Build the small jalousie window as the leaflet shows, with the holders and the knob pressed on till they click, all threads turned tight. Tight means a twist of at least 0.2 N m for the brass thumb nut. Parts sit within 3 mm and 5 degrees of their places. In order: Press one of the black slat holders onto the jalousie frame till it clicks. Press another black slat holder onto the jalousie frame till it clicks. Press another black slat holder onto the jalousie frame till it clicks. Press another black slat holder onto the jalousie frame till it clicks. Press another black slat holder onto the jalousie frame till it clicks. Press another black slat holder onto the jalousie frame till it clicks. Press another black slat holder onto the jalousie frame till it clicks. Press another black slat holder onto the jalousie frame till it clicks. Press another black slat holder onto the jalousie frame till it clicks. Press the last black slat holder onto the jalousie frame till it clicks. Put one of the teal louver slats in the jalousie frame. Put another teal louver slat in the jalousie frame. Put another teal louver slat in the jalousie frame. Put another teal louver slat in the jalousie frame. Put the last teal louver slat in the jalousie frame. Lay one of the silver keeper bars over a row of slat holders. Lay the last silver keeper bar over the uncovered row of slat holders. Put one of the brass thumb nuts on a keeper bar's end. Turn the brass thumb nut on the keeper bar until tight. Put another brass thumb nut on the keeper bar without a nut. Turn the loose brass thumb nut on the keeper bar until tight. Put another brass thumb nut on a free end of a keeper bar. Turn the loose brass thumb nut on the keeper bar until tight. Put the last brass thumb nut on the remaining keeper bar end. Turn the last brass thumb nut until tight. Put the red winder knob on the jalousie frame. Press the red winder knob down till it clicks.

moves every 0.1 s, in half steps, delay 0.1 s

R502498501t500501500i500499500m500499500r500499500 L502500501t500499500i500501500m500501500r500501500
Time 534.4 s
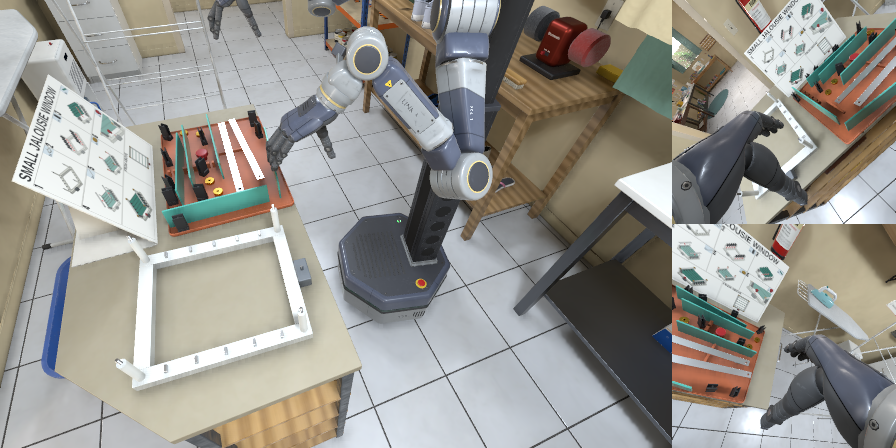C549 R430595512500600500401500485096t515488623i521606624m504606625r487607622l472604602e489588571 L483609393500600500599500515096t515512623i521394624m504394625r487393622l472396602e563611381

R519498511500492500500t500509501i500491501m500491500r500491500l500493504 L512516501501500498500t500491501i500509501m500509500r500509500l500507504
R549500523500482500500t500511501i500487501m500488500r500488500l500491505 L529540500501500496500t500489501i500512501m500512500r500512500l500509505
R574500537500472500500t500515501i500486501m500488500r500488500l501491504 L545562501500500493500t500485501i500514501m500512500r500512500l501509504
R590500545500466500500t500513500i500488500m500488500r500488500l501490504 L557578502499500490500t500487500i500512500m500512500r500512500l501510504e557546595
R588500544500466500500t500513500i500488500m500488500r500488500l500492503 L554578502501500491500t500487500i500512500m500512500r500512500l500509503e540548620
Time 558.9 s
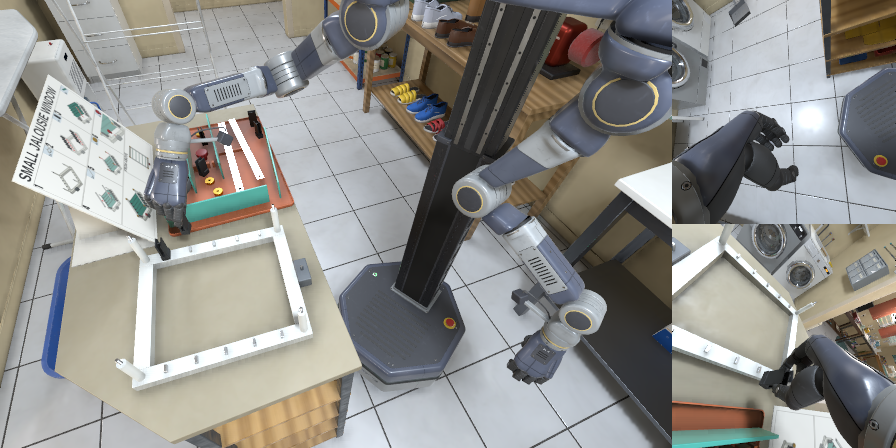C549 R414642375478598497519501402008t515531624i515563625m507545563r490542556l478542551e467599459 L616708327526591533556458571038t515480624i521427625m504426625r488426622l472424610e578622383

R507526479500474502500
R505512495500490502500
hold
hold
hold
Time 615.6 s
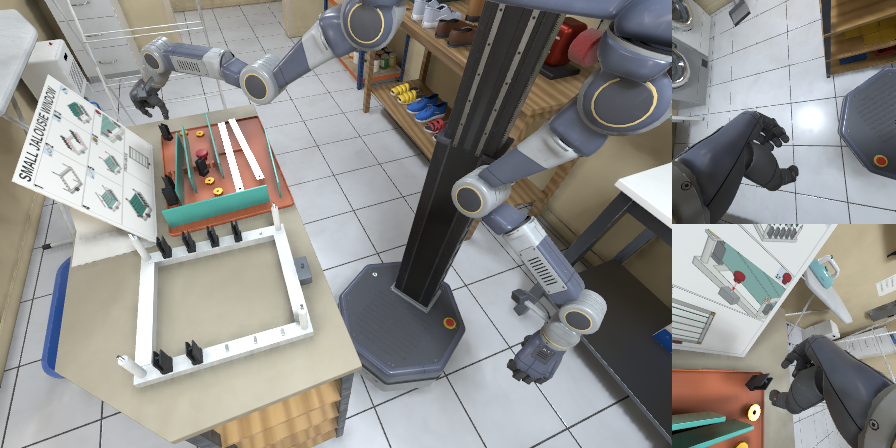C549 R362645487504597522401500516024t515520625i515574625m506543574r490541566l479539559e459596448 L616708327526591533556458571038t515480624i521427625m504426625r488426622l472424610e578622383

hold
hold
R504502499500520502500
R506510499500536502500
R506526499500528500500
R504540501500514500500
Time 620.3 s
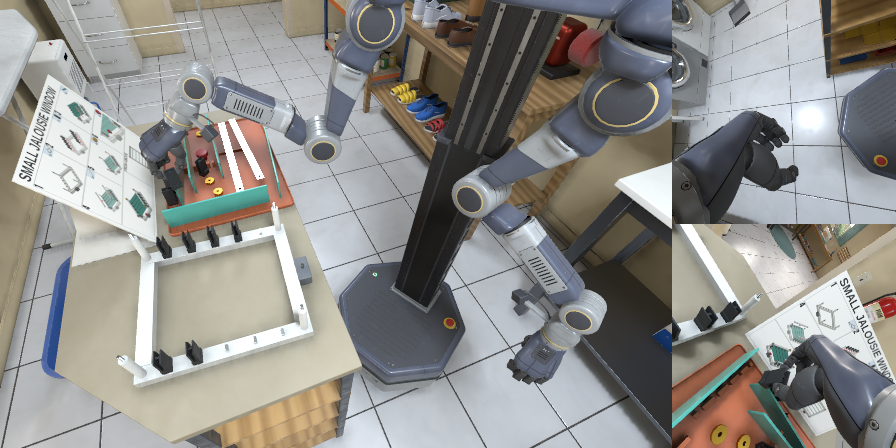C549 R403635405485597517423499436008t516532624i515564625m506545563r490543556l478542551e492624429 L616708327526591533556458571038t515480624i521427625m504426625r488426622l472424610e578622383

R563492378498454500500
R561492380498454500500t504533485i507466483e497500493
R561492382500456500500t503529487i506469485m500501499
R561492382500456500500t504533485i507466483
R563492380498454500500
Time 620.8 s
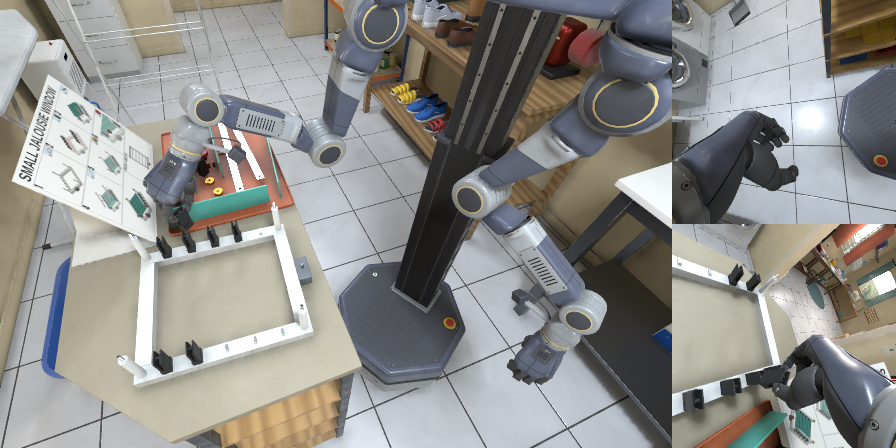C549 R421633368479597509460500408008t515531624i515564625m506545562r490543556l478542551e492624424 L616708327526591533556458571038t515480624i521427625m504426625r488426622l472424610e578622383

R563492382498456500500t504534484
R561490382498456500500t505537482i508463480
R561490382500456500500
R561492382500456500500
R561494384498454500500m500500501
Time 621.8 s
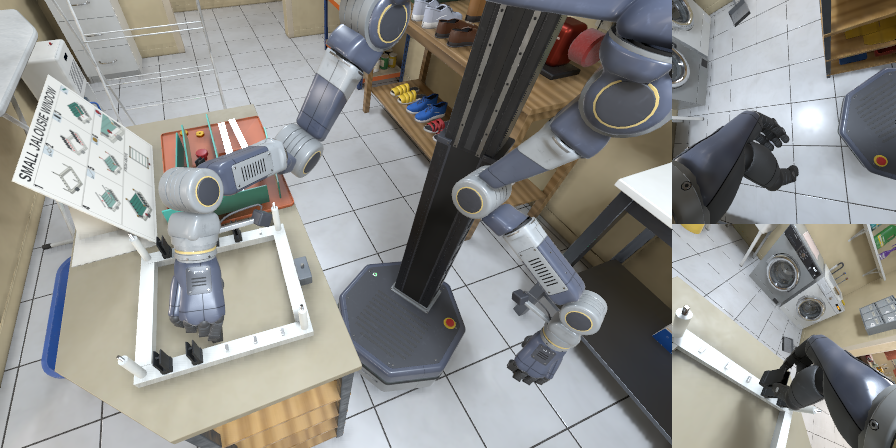C549 R448638313478597494530501404008t516531624i515564625m506545563r490543556l478542551e479614405 L616708327526591533556458571038t515480624i521427625m504426625r488426622l472424610e578622383

R501542504
R499514504t503531486i506468485m500500499r500501499
Rt502524491i505475490l500501499
Rt501516495i503482494
hold
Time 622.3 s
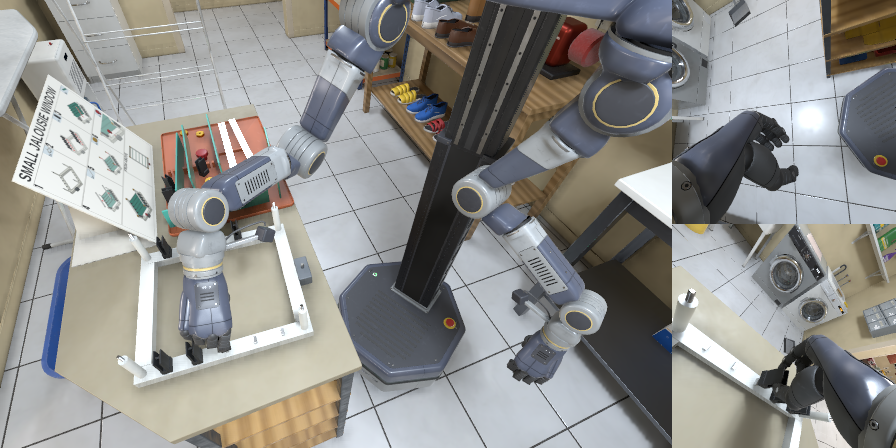C549 R448645312479597493530500405007t512532623i525563626m506545562r490543555l478542550e481616406 L616708327526591533556458571038t515480624i521427625m504426625r488426622l472424610e578622383

Rt506515495i494482492
Rt507517495i500482494
hold
hold
hold
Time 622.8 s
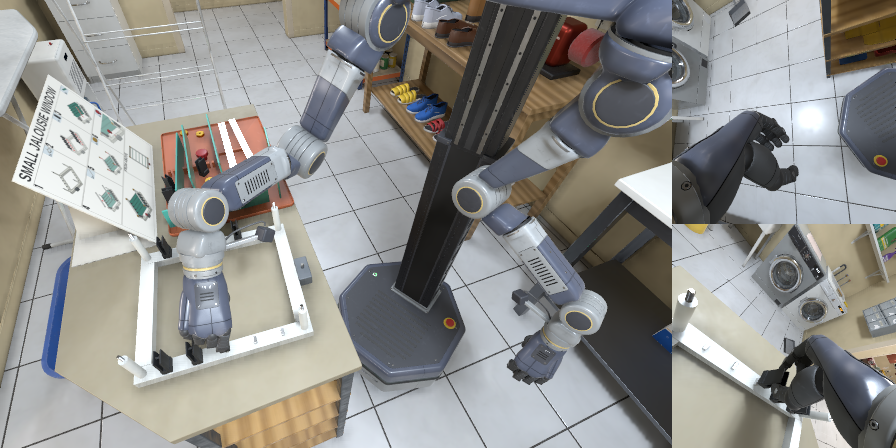C549 R448645312479597493530500405010t517530624i517564625m506545562r490543555l478543550e481616406 L616708327526591533556458571038t515480624i521427625m504426625r488426622l472424610e578622383

hold
R499498504
hold
hold
hold
R503508505499500506500
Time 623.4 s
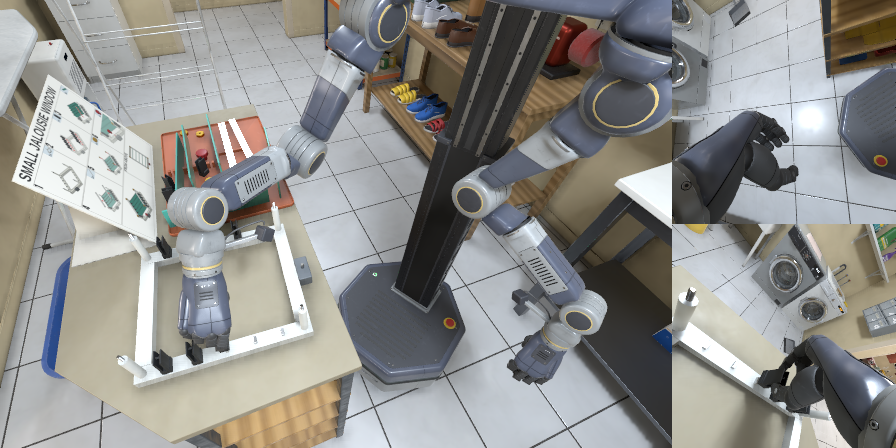C549 R448645313479597493530500405010t517530624i517564625m506545562r490543555l478543550e481616406 L616708327526591533556458571038t515480624i521427625m504426625r488426622l472424610e578622383

R503518507496500510500
R503518505497500508500
R504514503
R502514502
R502514502
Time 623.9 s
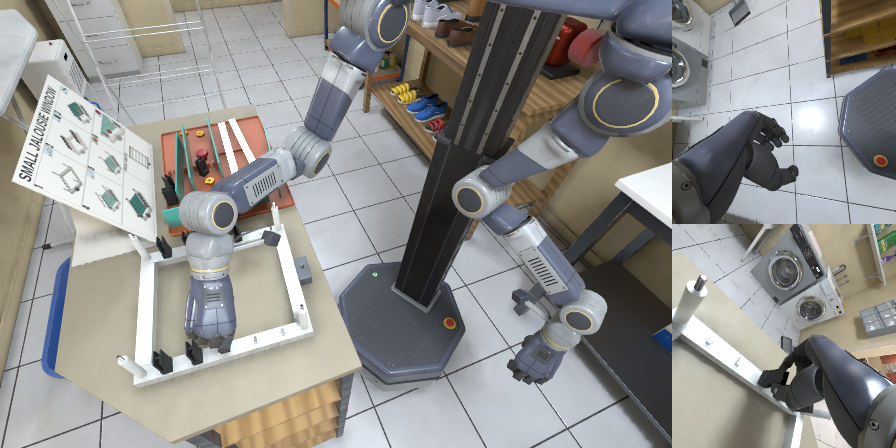C549 R448649313474596492530500405010t517530624i517564625m506545562r490543555l478543550e484618408 L616708327526591533556458571038t515480624i521427625m504426625r488426622l472424610e578622383

hold
Rt501522492i502479491m500500501l501499501
Rt502526490i503475489
Rt503530488i505471487
R502506502t504535484i506467484
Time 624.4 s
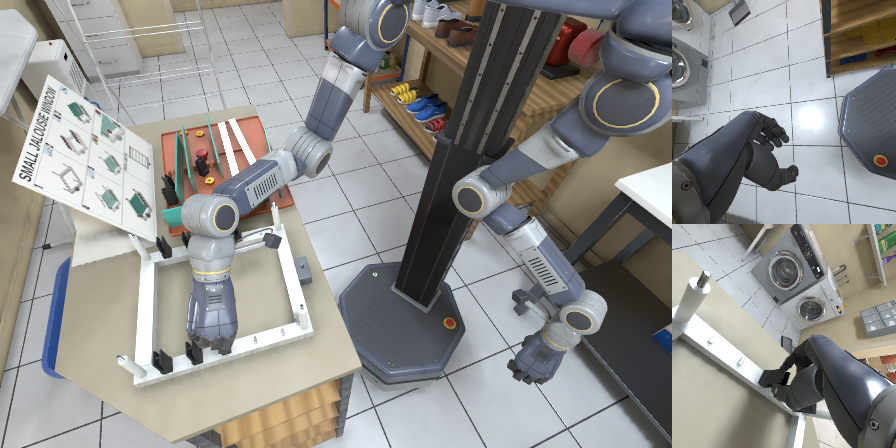C549 R448650313474596491530500405009t516530624i515563625m506545562r490543555l478542551e484618408 L616708327526591533556458571038t515480624i521427625m504426625r488426622l472424610e578622383

R501512504t505539481i508464481
R501520506
R502526510
R502534512t505537482
R500540516t504537482
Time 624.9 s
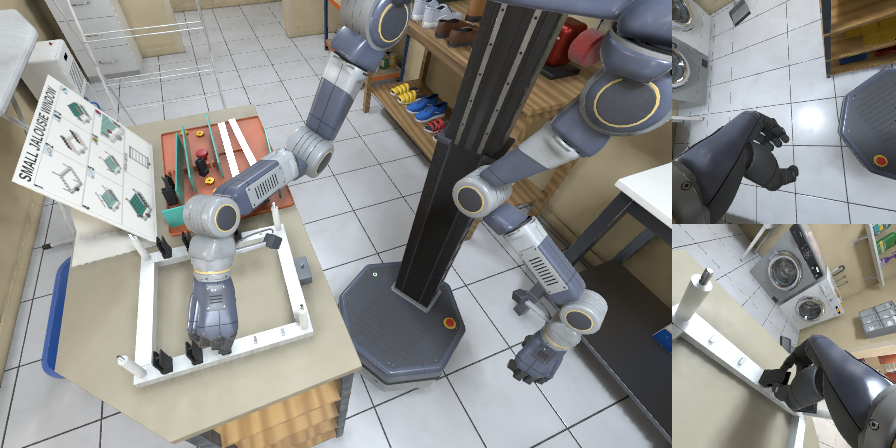C549 R448651314473596490530498405008t516531624i515563625m506545563r490543555l478542551e485619409 L616708327526591533556458571038t515480624i521427625m504426625r488426622l472424610e578622383

R499544518
R500544516
hold
hold
R501516506t503518493i504478493
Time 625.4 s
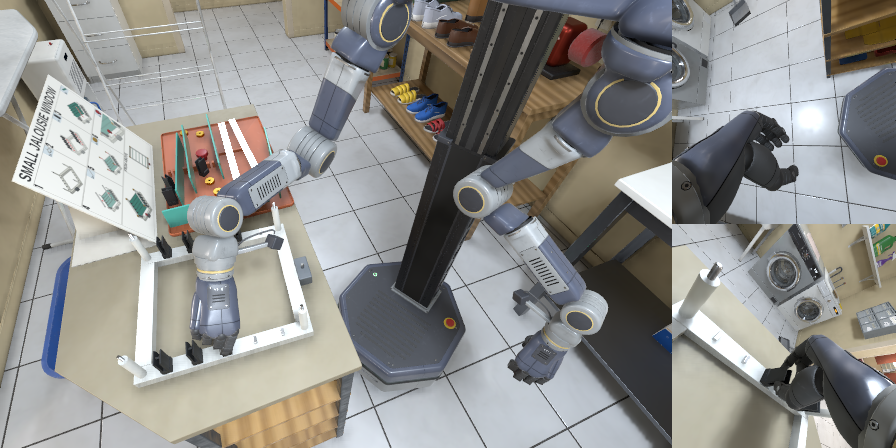C549 R448653314473595488530497405006t515534623i515566625m506545563r490543555l478542551e486619410 L616708327526591533556458571038t515480624i521427625m504426625r488426622l472424610e578622383

R502500498t500499500i500499500e485490494
R500498498t500498500i500501500
R500496500t500498500i500503500
R502492502t500498500i500504500
R502486500
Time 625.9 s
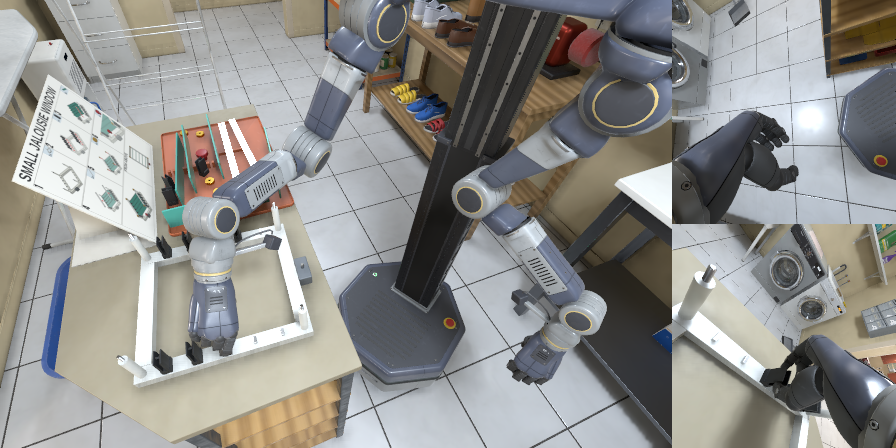C549 R448652314474596492530500405012t515531623i515569625m506545563r490543555l478542551e484618410 L616708327526591533556458571038t515480624i521427625m504426625r488426622l472424610e578622383

R500462502
R496438510i500498500
R480436539500498500500t500496500i500498500m500499504r500499502l500499501
R461450571500498498500t500495501m500499506r500498506l500498505
R444474597500498498500t500495501r500498504l500499504
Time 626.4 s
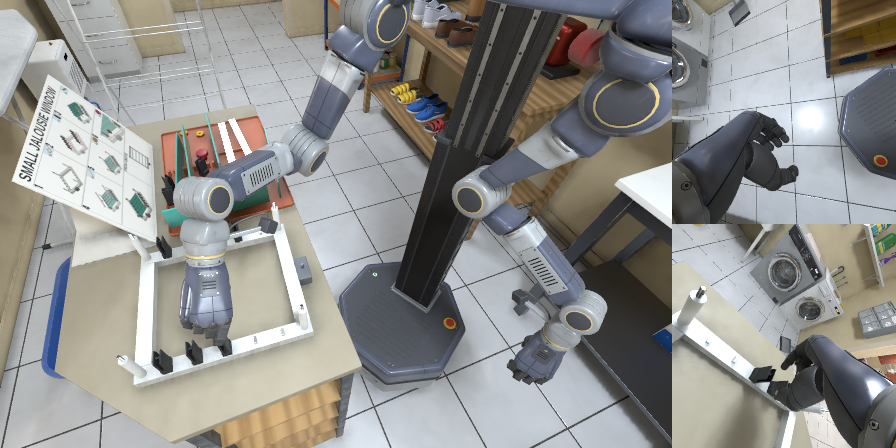C549 R445640319474596491531500405014t515528623i515569625m506545565r490543556l478541551e481617412 L616708327526591533556458571038t515480624i521427625m504426625r488426622l472424610e578622383

R436496612502496498500r500497504l500499503
R434506615i500501500m500500502r500499505l501498503
R434506613500498498500m500500502l501498503
R436506613501496496500m500500502
R436504613m500500502r500500502l500500502
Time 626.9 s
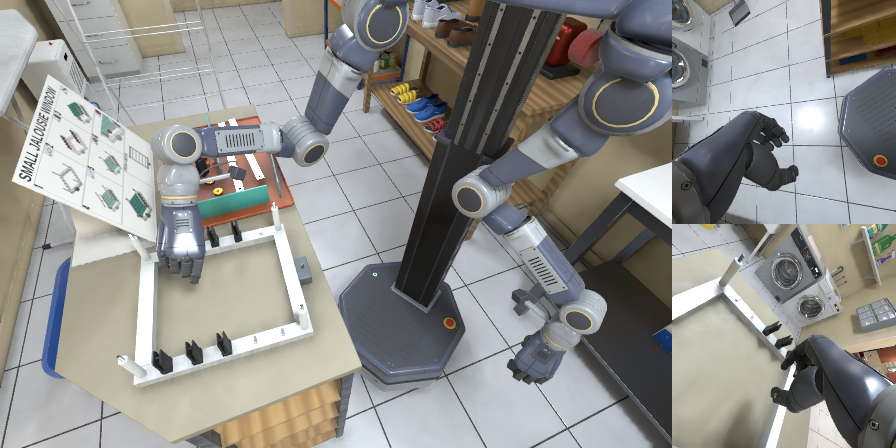C549 R427639350476597491533499406018t515524624i515571625m506544570r490540564l479538558e481619423 L616708327526591533556458571038t515480624i521427625m504426625r488426622l472424610e578622383

R436504613502498498500i500499500m500500502
R435506615502498498500m500500502l500501501
R434504615502498498500m500500502
R434504613502496498500m500500502
R436504613m500500502
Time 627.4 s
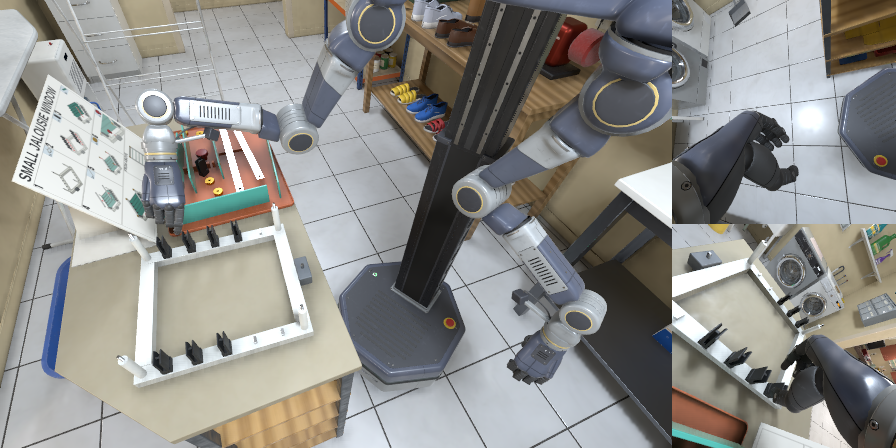C549 R409641381478597491536499407018t515524624i515570625m506544572r490540566l478539559e474614431 L616708327526591533556458571038t515480624i521427625m504426625r488426622l472424610e578622383

R436504613500498500500e455462542
R436504612502498500500e451452543
R441504604502498498500
R457512578
R476520551502498500500
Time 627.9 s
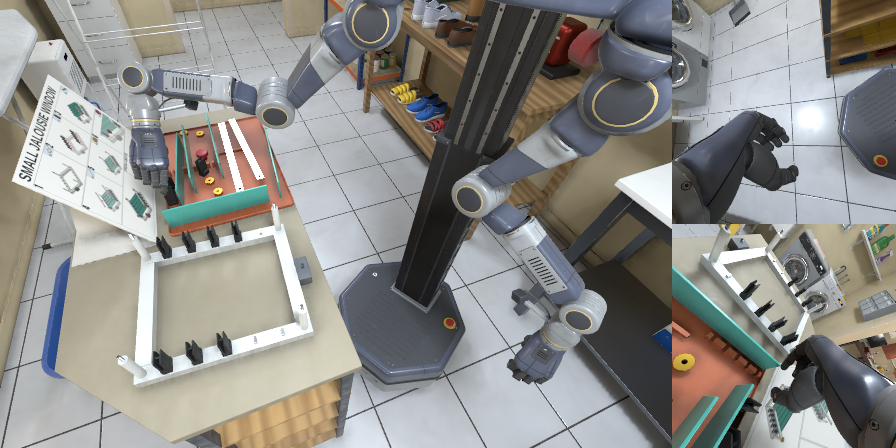C549 R391643411480597491538499408018t515524624i515570625m506544574r490540566l478539559e462602441 L616708327526591533556458571038t515480624i521427625m504426625r488426622l472424610e578622383

R490516523
hold
hold
hold
hold
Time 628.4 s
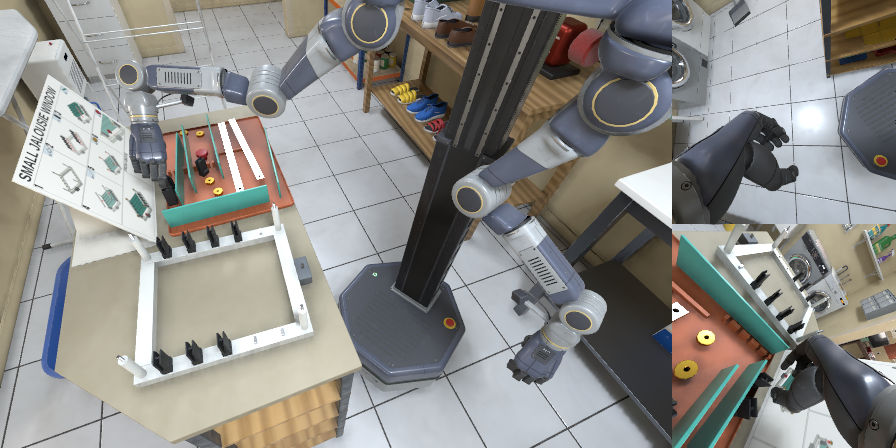C549 R389645415480598491539500408018t515524624i515570625m506544574r490540566l478539559e461600442 L616708327526591533556458571038t515480624i521427625m504426625r488426622l472424610e578622383

Rt500504500i500496500
hold
R502498500t500504500i500496500
Rt500501500i500499500
Rt501512497i502488497m500500499r500500499l500500499
Rt500502500i500497500m500500501r500500501l500500501
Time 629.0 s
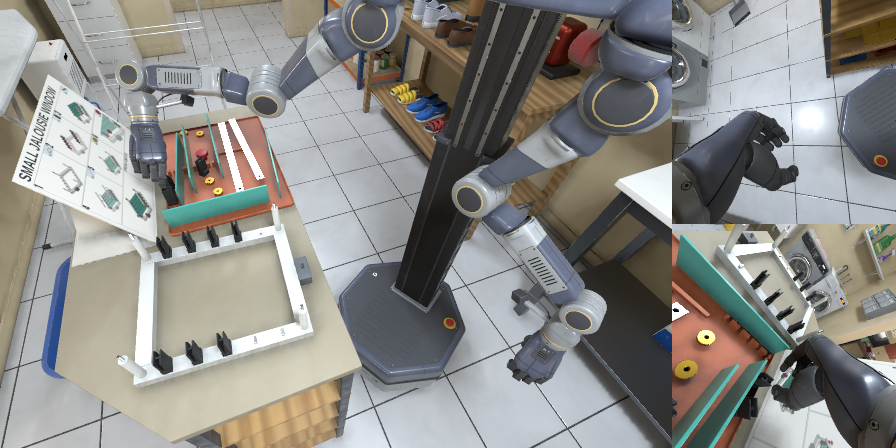C549 R389646415480598492539500408012t515528624i515566625m506544574r490540566l478539559e461600442 L616708327526591533556458571038t515480624i521427625m504426625r488426622l472424610e578622383

Rt501512497i502488497m500500499r500500499l501500500
Rt500496502i499504502m500500501r500500501
R504502501500502500500
R504522499500510500500t499493502
R504542499500516502500
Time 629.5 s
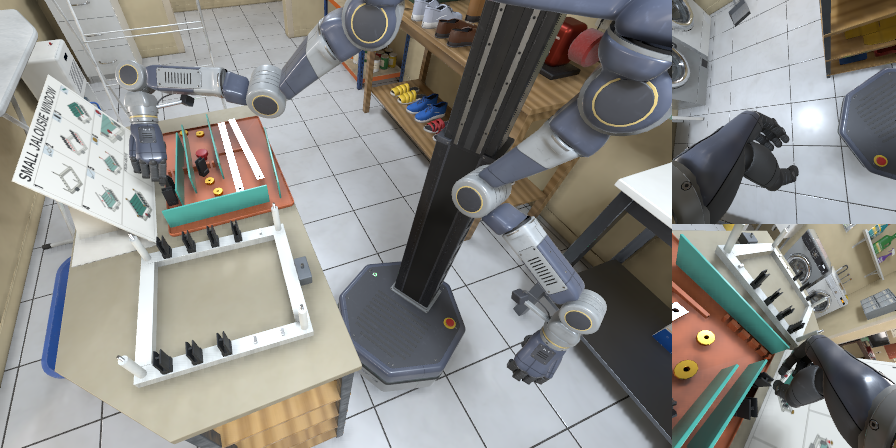C549 R389646415480598492537500407006t516532624i516562626m507544574r490540566l479539559e461601442 L616708327526591533556458571038t515480624i521427625m504426625r488426622l472424610e578622383

R504546499500512502500
R504540501
R504522501
R502506500
hold
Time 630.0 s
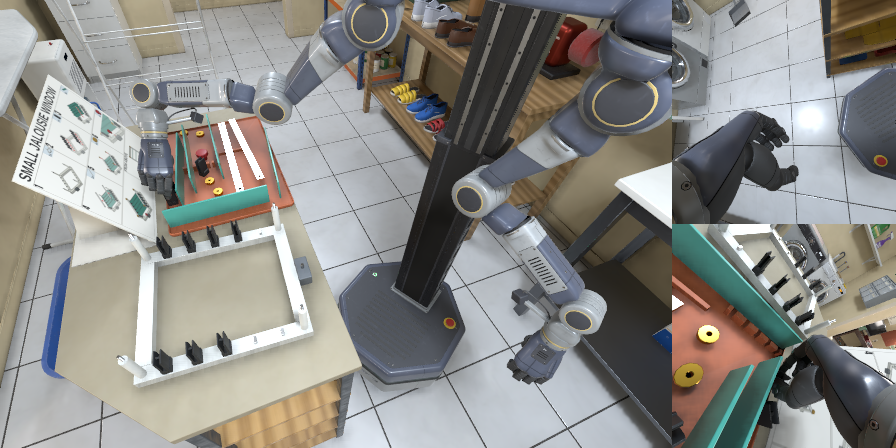C549 R389656415478597493531500405009t515530625i515563626m507544574r490540566l479539559e464604441 L616708327526591533556458571038t515480624i521427625m504426625r488426622l472424609e578622383

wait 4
R504496501
hold
hold
hold
Rt500507500i500494500
hold
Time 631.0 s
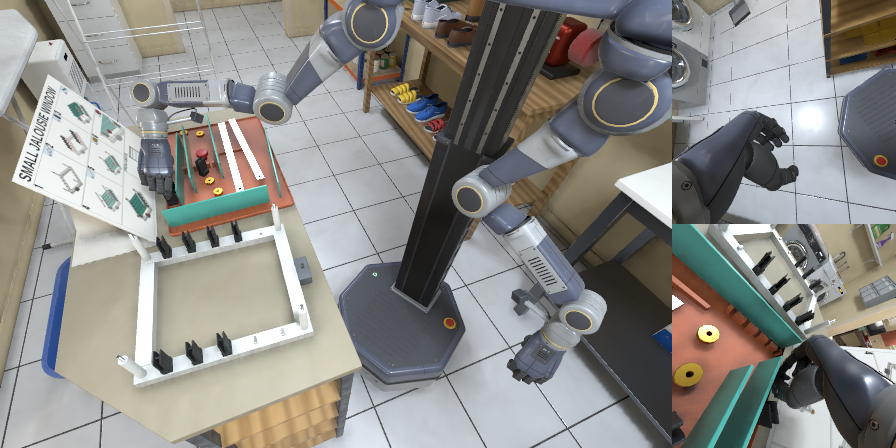C549 R389656415478597493531500405009t515530625i515563626m507544574r490540566l479539559e464604441 L616708327526591533556458571038t515480624i521427625m504426625r488426622l472424610e578622383

Ri501493500
Rt500502499
Rt501509497i502489496m500500499r500500499
Rt502517494i503483493m500500497r500500497l500500498
Rt502522492i503480491
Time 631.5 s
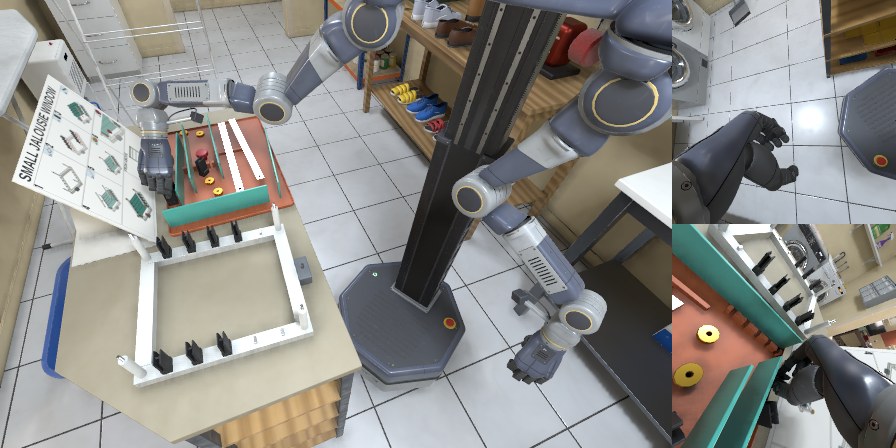C549 R389656415478597493531500405002t515534625i516558626m507544574r490540566l479539559e464604441 L616708327526591533556458571038t515480624i521427625m504426625r488426622l472424610e578622383

Rm500500497r500500497l501500497
Rt503522492m500500497r500500497
Ri504480492m500500497l501500498
Rm500500497r500500497l500500498
hold
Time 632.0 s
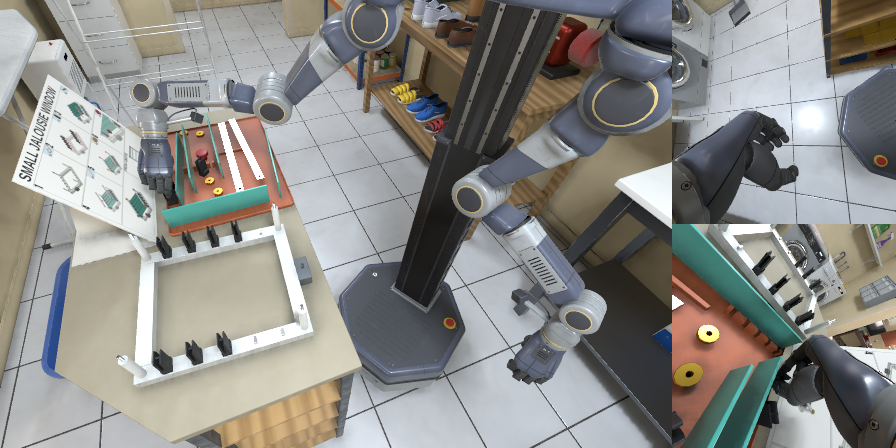C549 R389656415478597493531500405001t515535624i518558626m507544569r491540561l480539555e464604441 L616708327526591533556458571038t515480624i521427625m504426625r488426622l472424610e578622383

Rm500500497r500500497l500500498
R502482500t505530486i500470484m500500497l500501498
R502454500t508538479i502462476m500500497r499501498
R502424500t509539479i503461475m500500497l500501499
R504406501t512539479m500501498r499501499l500501499
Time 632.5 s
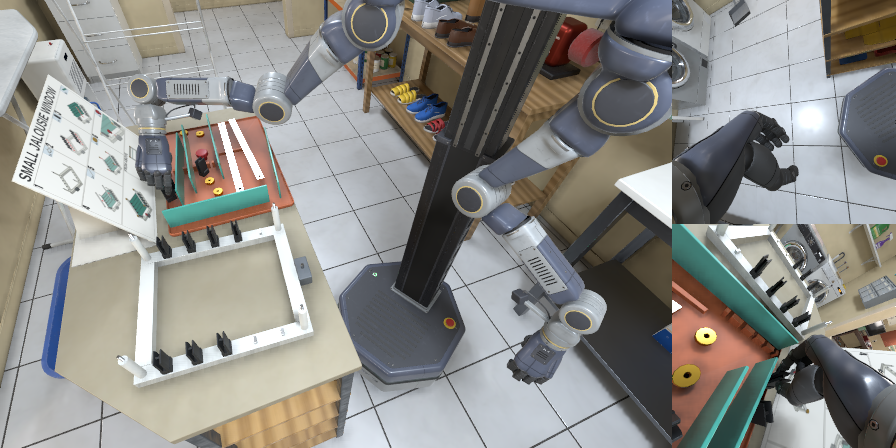C549 R389650415478597493531500405000t511537624i517558626m507544565r490540558l479540553e463604441 L616708327526591533556458571038t515480624i521427625m504426625r488426622l472424610e578622383

R512402488500506500500i508461476r500501499l500501499
R527412468498514500500t512539478m500501499l500501499
R546442440498526500500
R564478415500538500500r500501499e559562471
R576504401500546498500e576568465
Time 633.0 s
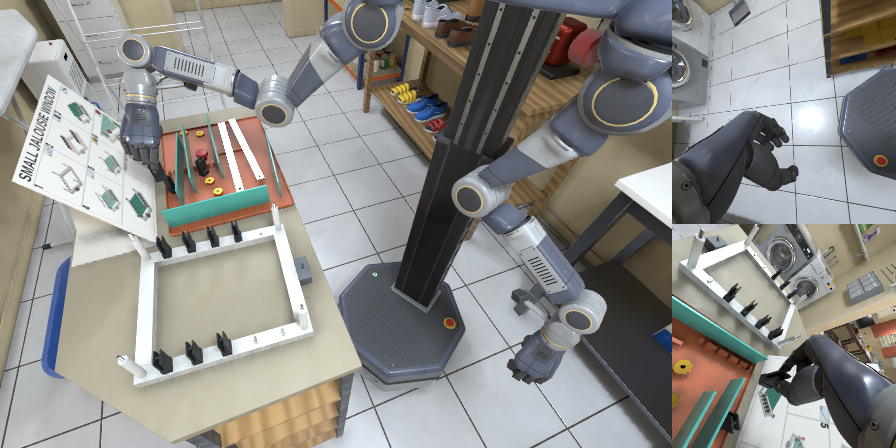C549 R396629406477597496516500401000t515536624i516558626m507545563r490541557l478542552e470611438 L616708327526591533556458571038t515480624i521427625m504426625r488426622l472424610e578622383

R579512397500548500500
R577512397500548500500r500501499
R577514397498546500500
R577514397498546500500t502538479
R577514397500548500500
